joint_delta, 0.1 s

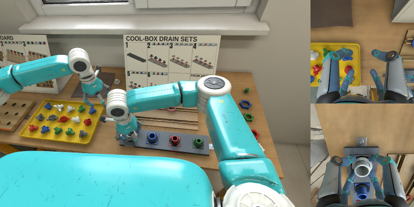R joints 85 18 -76 103 -101 89 -29, 343 31 30, 2 1 -100, 65 -76 1, 43, tips 0 -28 123, 28 0 123, 0 28 123, -28 0 123. L joints 83 52 -71 99 -89 88 15, 482 187 86, 0 0 -100, 66 -75 0, 61, tips 0 37 123, 37 0 123, 0 -38 123, -37 0 123. Torso joints 331. Base. Camera 33 -142 630, 62 11 -78, 8 -99 -8

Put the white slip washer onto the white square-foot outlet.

R500500500501500500501504t500498500i502500500m500502500r497500500 L500500500500500500500501t500500500i500500500m500501500r500500500 B500500500
